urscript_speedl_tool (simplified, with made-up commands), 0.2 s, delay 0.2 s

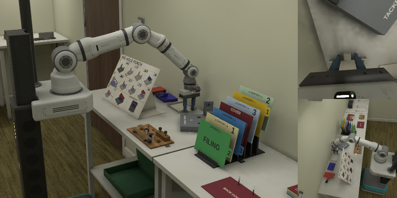R 229 826 2115, -1 100 0, -88 0 -47, 42. Base. Camera 850, 0 34 94, 100 0 0

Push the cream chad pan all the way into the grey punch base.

speedl(in_tool([0.001, -0.002, 0.003, 0.00, 0.00, 0.00]), a=5)
rq_move(158)
set_base([0.000, 0.000, 0.00])
